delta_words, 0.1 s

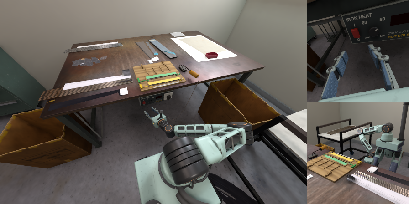R -33 719 502, -49 35 80, 85 0 53, 60. Base. Head -18 50. Camera 1368, 0 77 64, 100 0 0

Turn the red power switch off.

done
